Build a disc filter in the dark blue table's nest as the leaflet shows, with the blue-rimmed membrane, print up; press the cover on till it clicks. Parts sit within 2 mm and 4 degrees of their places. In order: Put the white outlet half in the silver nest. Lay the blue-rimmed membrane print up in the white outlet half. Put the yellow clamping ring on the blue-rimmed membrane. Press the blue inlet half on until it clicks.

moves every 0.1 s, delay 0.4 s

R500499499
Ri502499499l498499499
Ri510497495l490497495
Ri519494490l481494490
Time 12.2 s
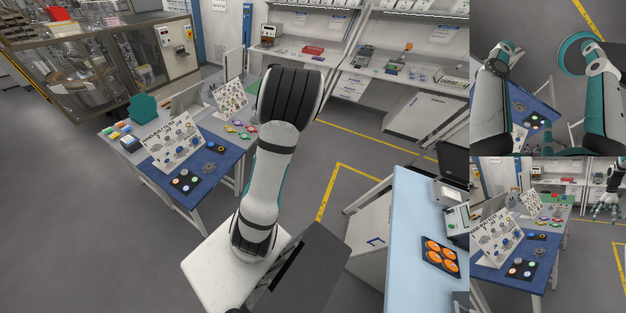C549 R545659387500600500427500432158t500410647i585472647m553573647r447573647l415472647e519532312

Ri518494489l482494489
Ri517495487l483495487
hold
Ri509497492l491497492
hold
Ri504499496l496499496
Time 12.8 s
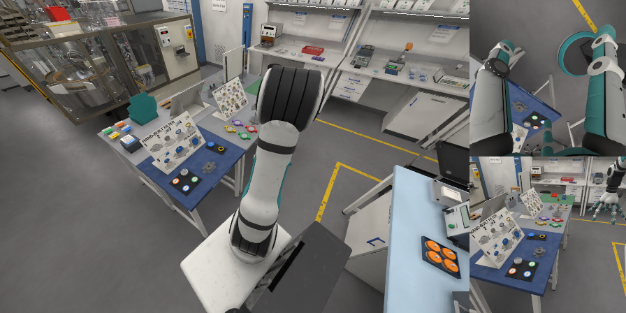C549 R545659387500600500427500432158t500410647i605466636m553573647r447573647l395466636e519532312

Ri502499498l498499498 B504498500
B513492500
B524484500
B534477500
B542472500
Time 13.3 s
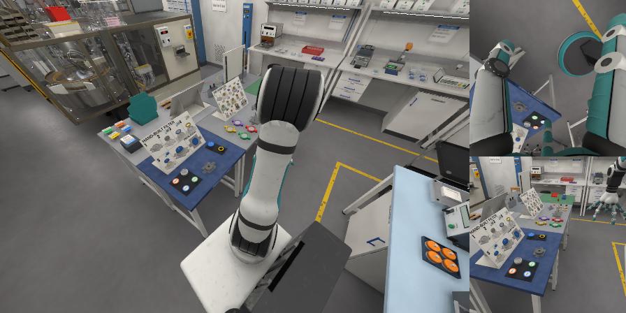C549 R545658387500600500427500432158t500410647i612464630m553573647r447573647l388464630e519532313

R500501503 B545471500
B544472500
B539475500
B531479500
B520487500
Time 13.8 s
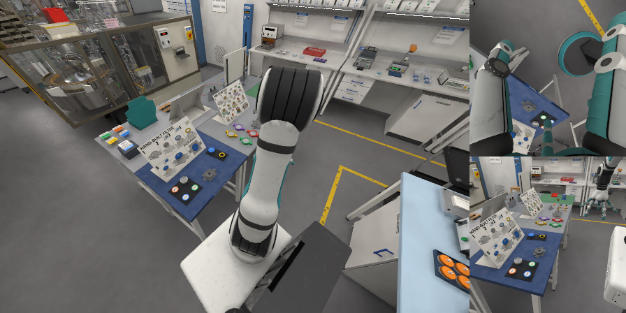C549 R545659387500600500427500432158t500410647i613463629m553573647r447573647l387463629e519532310

B508495500
hold
hold
hold
hold
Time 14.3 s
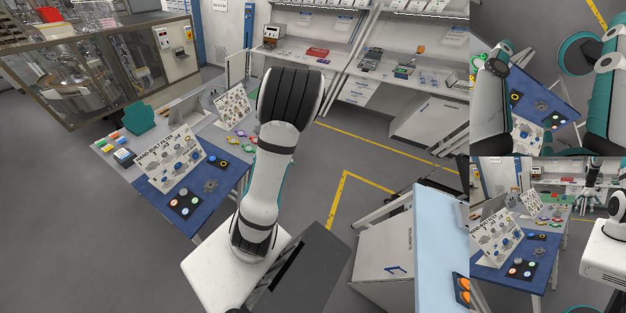C549 R545659386500600500427500432158t500410647i613463629m553573647r447573647l387463629e519532310

hold
hold
hold
R494502498t500502500m499499500r501499500
R486505497500502500500t500505500m497496500r503496500
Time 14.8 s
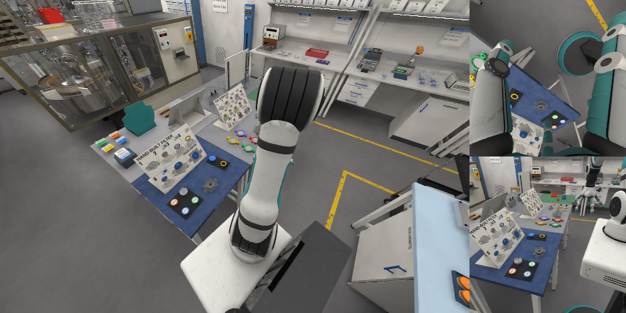C549 R545659387500600500427500432158t500410647i613463629m553573647r447573647l387463629e519532312

R475509496500503500500t500508500m495493500r505493500
R465513495500504500500t500510500m494492500r506492500
R457517494500505500500t500510500m494492500r506492500
R452520493500505500500t500508500m494492500r506492500
R450521493500505501500t500506500m494492500r506492500
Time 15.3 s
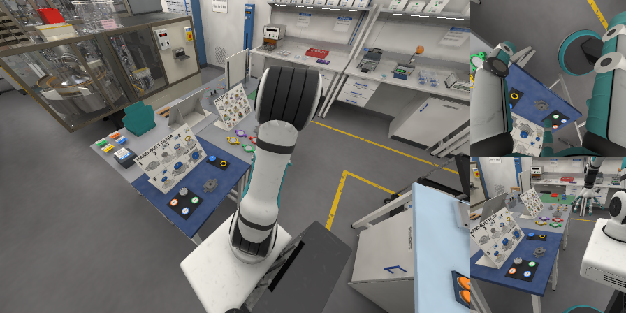C549 R541660387500600500426500433156t500414647i613463629m550570647r450570647l387463629e518532312

R450520493501506501500t500505500m494491500r506491500
R450519493501506500500t500506500m494491500r506491500
R450520493500505501500t500507500m494491500r506491500
R450520493500505501500t500508500m493491500r507491500
R451520493500506501500t500508500m493491500r507491500
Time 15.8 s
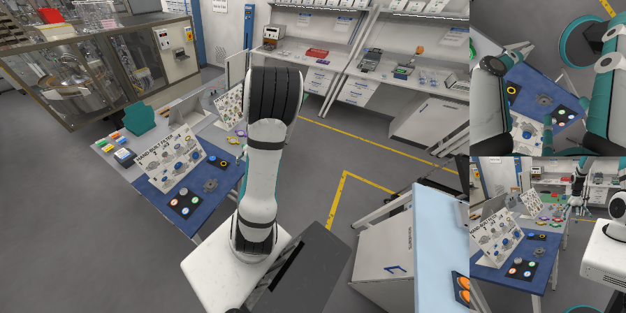C549 R516671384500600500420500440125t500428647i613463629m541557647r459557647l387463629e512533315

R450520493500506501500t500508500m493491500r507491500
R450520493500505501500t500508500m493491499r507491499
R451520493500505501500t500508500m493491495r507491495
R451520494501506501500t500509500m494491492r506491492
R451520493501506501500t500510500m498497497r502497497
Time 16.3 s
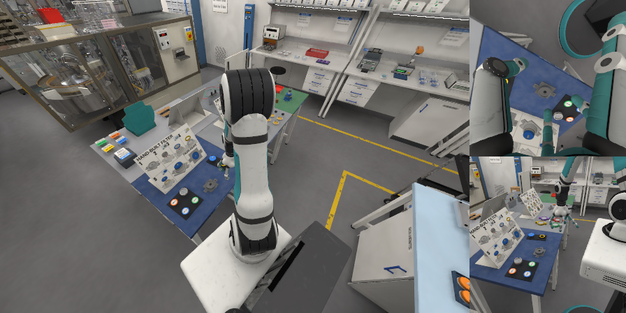C549 R486683380501600500413500451092t500441647i613463629m530542647r470542647l387463629e499537323

R450520493500505501500t500510496m498497496r502497496
R451520493500505501500t500511492m499499498r501499498
R451520494500506501500t500504497
R451520494500506501500t500504495
R451520493500505501500t500502500i499501501m499498499r501498499l501501501
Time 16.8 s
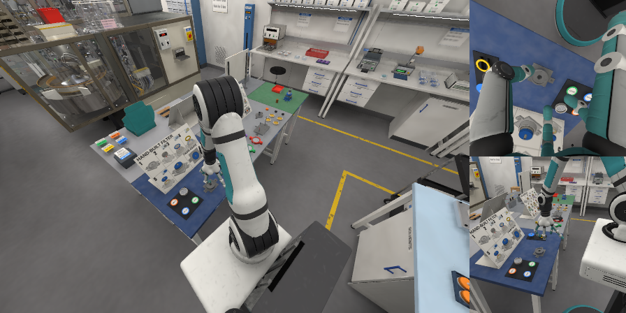C549 R461694377501600500409501459067t500454647i613463629m523532641r477532641l387463629e486543329

R451519493500505501500t500501499m500500499r500500499
R452519494500506501500t500500499
R456518494500505501500i501500499m501501500r499501500l499500499
R461516495500504501500
R472511496500503501500
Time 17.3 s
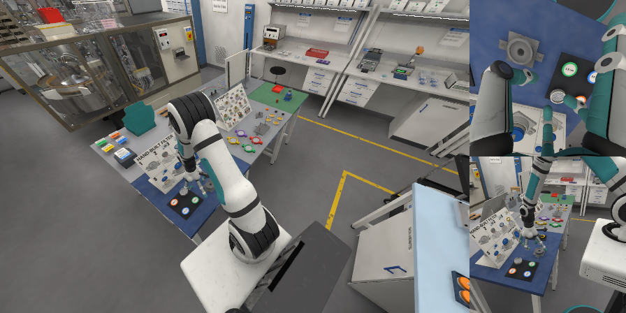C549 R434705374501600500405501469057t500463640i612464630m521529638r479529638l388464630e469554332

R483506498500502501500
R492502499
hold
hold
hold
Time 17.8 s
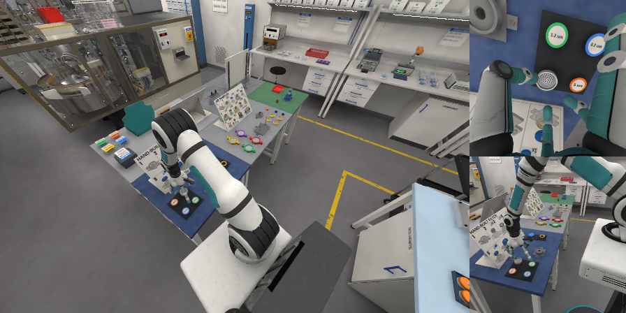C549 R413714371501600500403501477058t500463639i613464629m522530638r478530638l387464629e455566332

hold
R502499500
R503498500
hold
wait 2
R501508502501501500500
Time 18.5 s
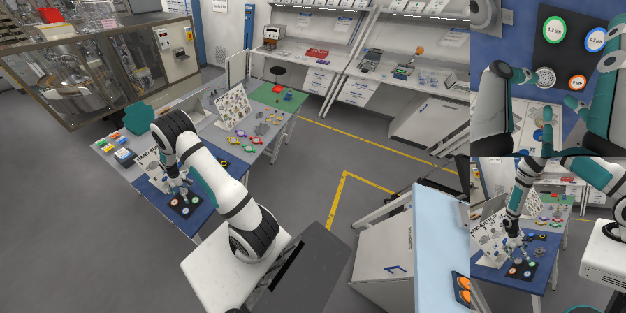C549 R412714371500600500403500477058t500463639i613464629m522530638r478530638l387464629e454567332

R501517504
R501522504
R501523504
R501520503
R501516501
R501510500
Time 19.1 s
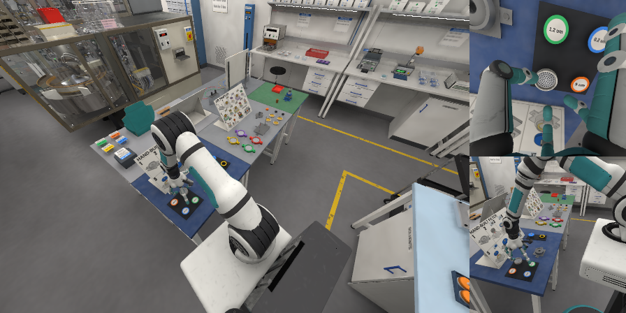C549 R412719372500600501402500478058t500463639i613464629m522530638r478530638l387464629e452572334

R501507499t500502498m499498498r501498498
R501503500t500506494m497495495r503495495
R501501500t500509494m495493495r505493495
Rt500509497
Rt500498503i498500501m500500501r500500501l502500501
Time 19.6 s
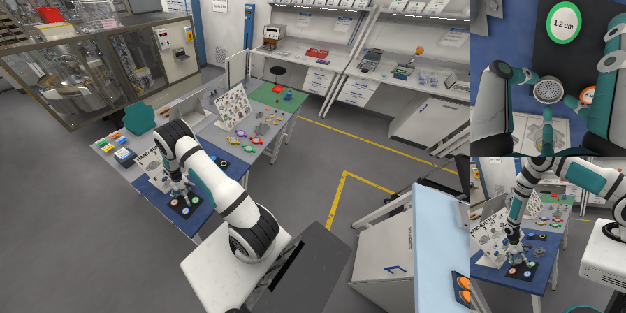C549 R412728373500600501402500478058t500463639i613464629m522530638r478530638l387464629e450579337

Rt500499502i494501505m499499500r500500501l506501505
Ri494502505l506502505
Rt500503497i494502505m498497497r502499498l506502505
R502494500i494502505l506502505
R502488500i494502505r502498498l506502505
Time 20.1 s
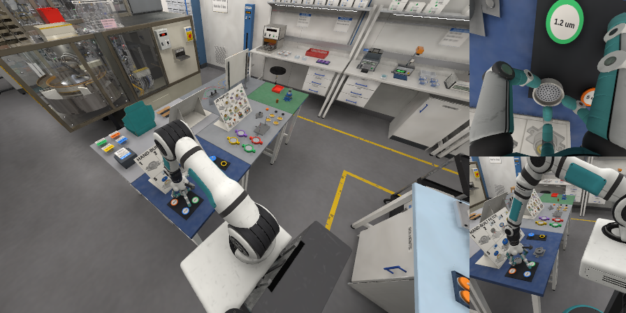C549 R412729373500600501402500478050t500467636i612464630m520527635r481526635l388464630e450579337

R505480501i494502504l506502504
R511475503i494502504m499498499l506502504
R523476508500501500500i495502503r501499499l505502503
R535481512500502500500i496501502l504501502
R543489516499502500500
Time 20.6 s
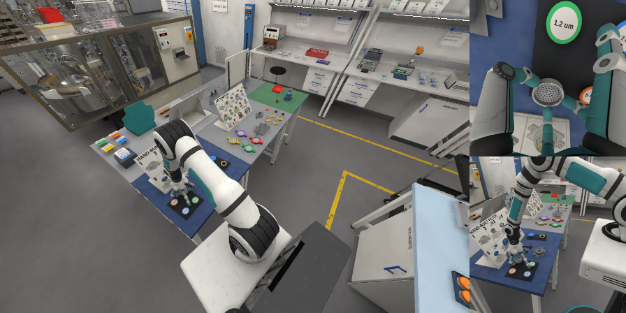C549 R412726373500600501402500478048t500467635i603467638m519526633r481525634l397467638e452575336

R547495517
R549498517500502500500
R547499516
R542500515
R536501512500501499500
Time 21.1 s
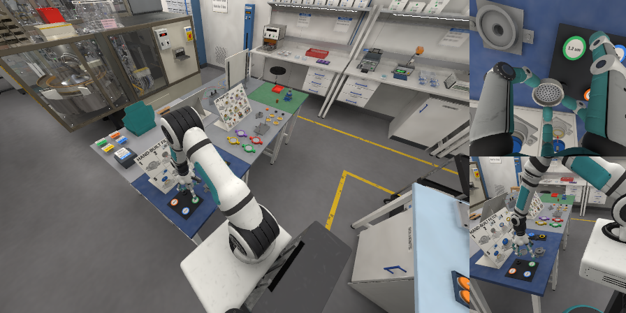C549 R425717378500600501402500480049t500467635i596469641m519526633r481525633l404469641e460567338

R527501509
R517500505
R508500502
R503499500
R501499500500501500500
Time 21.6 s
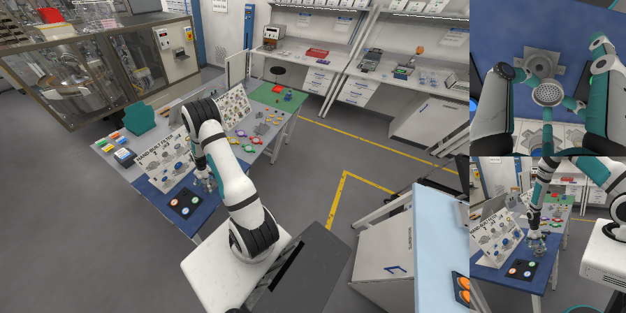C549 R450717387500600500402500482049t500467635i596469641m519526633r481525633l404469641e474564345

hold
Rt500503498m499499500r500498499
hold
hold
hold
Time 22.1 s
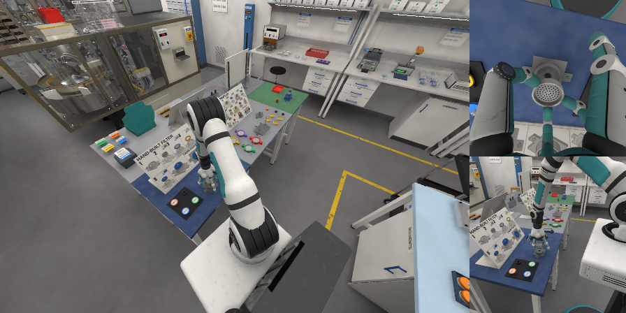C549 R453717388500600500401500483049t500467635i596469641m519526633r481525633l404469641e475564346

R500499499t500503498m499497498
hold
hold
hold
R502505499
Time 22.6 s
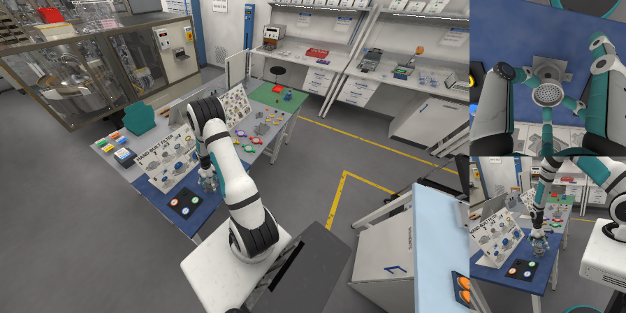C549 R453717388500600500401500483049t500468634i596469641m519526634r481525633l404469641e475564346

R503512499
R503516499
R502517499500499500500
R502516499
R501513499m499498499r502498498
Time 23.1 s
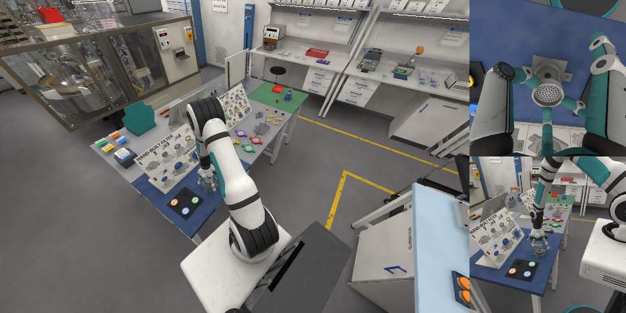C549 R453719388500600500401500483048t500468634i596469641m519526633r481525633l404469641e475566347

R501510499
R501507499t500502499r501499499
R501505499t500501500m500499500r500499500
R500503500t500500501m500500501r499500501
R500501500t500499500m500501501r499501502
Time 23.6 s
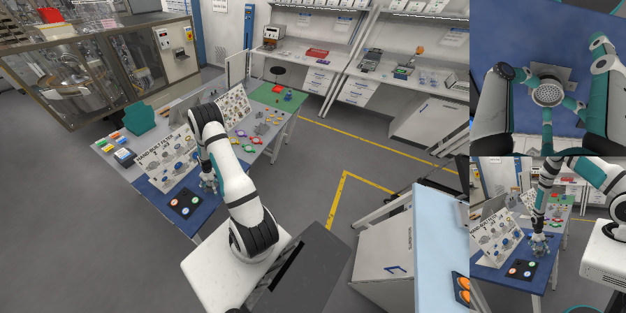C549 R454727388500600500402500482048t500468634i596469641m519526633r481525633l404469641e473571350

Rm501501502r499501502
Rt500500501m501501502r499501502
Rt500499502m501501502r499501502
hold
hold
